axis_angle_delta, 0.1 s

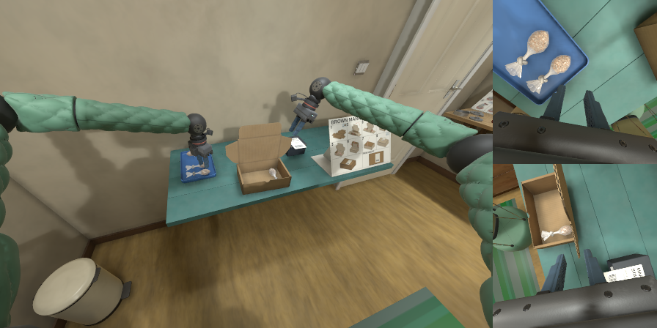R 885 -162 231, -13 39 -91, 95 30 -1, 31. L 749 265 106, 0 -1 -100, -55 -83 1, 32. Base. Head 4 39. Camera 150 14 615, 77 6 -64, 8 -100 0

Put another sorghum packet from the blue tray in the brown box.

right position: 0.0 0.0 0.0
left position: 2.0 2.5 -0.2; rotation: 0.05 -0.05 -1.00 9.0; gripper: 3.5
base: 0.0 0.0 0.0
